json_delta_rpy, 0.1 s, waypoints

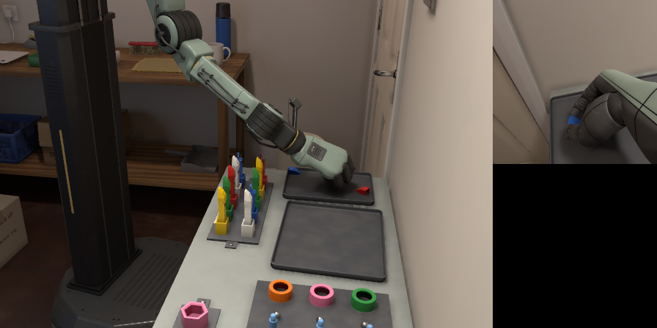R 688 -74 24, 19 61 -77, 95 -31 0, 7, tips 20 37 148, 21 72 150, 8 52 87, -13 49 77. Base. Camera 864 -1290 617, -30 85 -42, 94 34 1

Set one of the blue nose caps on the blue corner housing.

{"arm": {"position": {"x": -9.1, "y": -3.6, "z": 22.4}, "rotation": {"roll": -3.1, "pitch": 1.2, "yaw": -3.3}, "grip": 0.00, "thumb": {"thumb_x": 0.4, "thumb_y": 4.7, "thumb_z": -0.9}, "index": {"index_x": 0.3, "index_y": -3.0, "index_z": -0.7}, "middle": {"middle_x": 0.0, "middle_y": 0.0, "middle_z": -5.0}, "ring": {"ring_x": 0.0, "ring_y": 0.0, "ring_z": -3.4}}, "base": {"forward": -0.1, "left": 0.0, "turn_left": 0.0}}
